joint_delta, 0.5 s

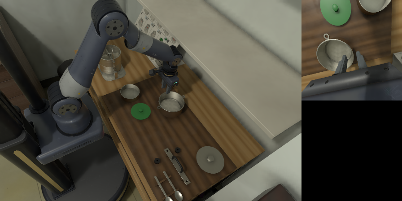R joints 6 40 86 1 54 -7, 525 -49 103, 1 1 -100, -1 100 1, 30. Torso joints 453. Base. Camera 69 -564 907, 35 48 -80, 86 -51 7

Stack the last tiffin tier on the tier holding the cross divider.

R499533509500459501496 B500500500
